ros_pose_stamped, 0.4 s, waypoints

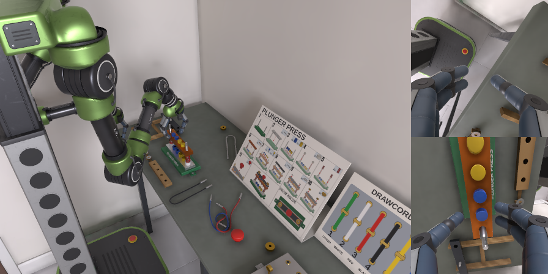R 408 33 896, -7 1 -100, -100 0 7, 46, tips 0 -33 146, 12 30 146, -12 31 147. L 218 249 810, 0 0 -100, 91 41 0, 33, tips 0 26 146, 12 -25 146, -12 -25 146. Base. Camera -43 -1072 1679, 39 72 -57, 87 -50 -4
right_pose: {position: {x: 0.4078, y: 0.0335, z: 0.8956}, orientation: {x: 0.707, y: -0.706, z: -0.030, w: 0.019}}
right_gripper: {position: 0.0459}
right_thumb: {thumb_x: 0.0000, thumb_y: -0.0326, thumb_z: 0.1457}
right_index: {index_x: 0.0115, index_y: 0.0303, index_z: 0.1461}
right_middle: {middle_x: -0.0115, middle_y: 0.0306, middle_z: 0.1466}
left_pose: {position: {x: 0.2179, y: 0.2489, z: 0.8100}, orientation: {x: -0.545, y: -0.838, z: -0.001, w: 0.001}}
left_gripper: {position: 0.0331}
left_thumb: {thumb_x: 0.0000, thumb_y: 0.0257, thumb_z: 0.1456}
left_index: {index_x: 0.0115, index_y: -0.0246, index_z: 0.1462}
left_middle: {middle_x: -0.0115, middle_y: -0.0245, middle_z: 0.1462}
base: {forward: 0.0000, left: 0.0000, turn_left: 0.000}

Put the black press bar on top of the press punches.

right_pose: {position: {x: 0.4073, y: 0.0444, z: 0.9175}, orientation: {x: 0.707, y: -0.706, z: -0.030, w: 0.019}}
right_gripper: {position: 0.0458}
right_thumb: {thumb_x: 0.0000, thumb_y: -0.0322, thumb_z: 0.1458}
right_index: {index_x: 0.0115, index_y: 0.0310, index_z: 0.1460}
right_middle: {middle_x: -0.0115, middle_y: 0.0313, middle_z: 0.1465}
left_pose: {position: {x: 0.2180, y: 0.2490, z: 0.8098}, orientation: {x: -0.545, y: -0.838, z: -0.001, w: 0.000}}
left_gripper: {position: 0.0329}
left_index: {index_x: 0.0115, index_y: -0.0247, index_z: 0.1461}
left_middle: {middle_x: -0.0115, middle_y: -0.0246, middle_z: 0.1462}
base: {forward: 0.0002, left: 0.0000, turn_left: 0.000}
